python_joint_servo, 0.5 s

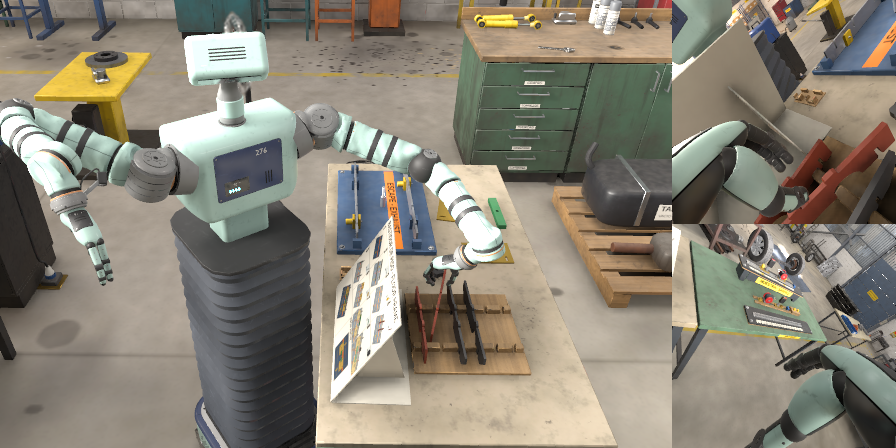R joints 73 147 -63 134 135 -62 26, 259 -430 435, 0 0 -100, 100 0 0, 81, tips 13 -10 103, 18 89 104, 3 90 105. L joints 56 54 -63 58 154 -131 -79, 424 360 124, -9 9 -99, 79 61 -1, 28, tips 13 -19 104, 18 -60 105, 4 -60 105. Torso joints 399. Base. Camera 1257 -578 1151, -67 48 -57, 58 82 0
right.servo_j([1.274, 2.563, -1.101, 2.336, 2.360, -1.078, 0.453])
right.gripper.move(0.081)
right.move_thumb(0.013, -0.010, 0.103)
right.move_index(0.018, 0.089, 0.104)
right.move_middle(0.003, 0.090, 0.105)
left.servo_j([0.974, 0.946, -1.101, 1.021, 2.692, -2.278, -1.382])
left.gripper.move(0.028)
left.move_thumb(0.013, -0.019, 0.104)
left.move_index(0.018, -0.060, 0.105)
left.move_middle(0.004, -0.060, 0.105)
torso.move(0.399)
base.move(0.000, 0.000, 0.000)

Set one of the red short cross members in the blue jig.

right.servo_j([1.273, 2.560, -1.102, 2.334, 2.360, -1.077, 0.452])
left.servo_j([0.964, 0.871, -1.096, 0.928, 2.621, -2.251, -1.417])
